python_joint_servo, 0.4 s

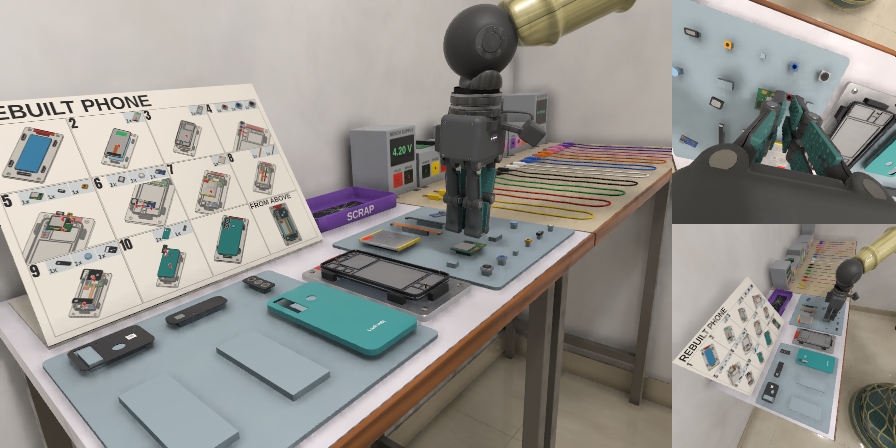R joints 149 40 33 113 -56 -66 46, 672 -253 940, 7 -1 -100, 3 100 -1, 8. Torso joints 442. Camera 370 319 1140, 67 -69 -29, -73 -68 -7
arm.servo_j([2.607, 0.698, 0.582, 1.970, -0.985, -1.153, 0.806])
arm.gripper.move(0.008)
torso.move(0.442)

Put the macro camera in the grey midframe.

arm.servo_j([2.483, 0.551, 0.676, 1.827, -0.923, -1.134, 0.825])
arm.gripper.move(0.006)
